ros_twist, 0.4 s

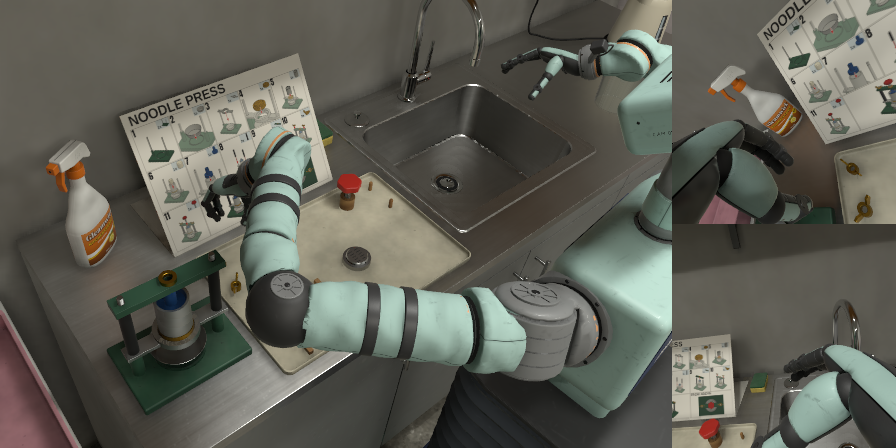R 397 -274 343, 34 73 -60, 92 -40 3, 81, tips 13 -10 103, 18 89 104, 3 90 105. L 564 302 205, 0 0 -100, -88 -47 0, 33, tips 13 -17 105, 18 -62 105, 4 -63 105. Base. Camera -88 760 996, 47 -53 -71, -69 -72 8

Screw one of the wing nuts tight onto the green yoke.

right_twist: {linear: {x: 0.000, y: 0.001, z: 0.000}, angular: {x: 0.00, y: 0.00, z: 0.00}}
right_gripper: {position: 0.081}
right_thumb: {thumb_x: 0.000, thumb_y: 0.000, thumb_z: 0.000}
right_index: {index_x: 0.000, index_y: 0.000, index_z: 0.000}
right_middle: {middle_x: 0.000, middle_y: 0.000, middle_z: 0.000}
left_twist: {linear: {x: 0.004, y: -0.009, z: -0.230}, angular: {x: 0.01, y: 0.01, z: 0.03}}
left_gripper: {position: 0.034}
left_thumb: {thumb_x: 0.000, thumb_y: 0.000, thumb_z: 0.000}
left_index: {index_x: 0.000, index_y: 0.000, index_z: 0.000}
left_middle: {middle_x: 0.000, middle_y: 0.000, middle_z: 0.000}
cmd_vel: {linear: {x: 0.000, y: 0.000}, angular: {z: 0.000}}
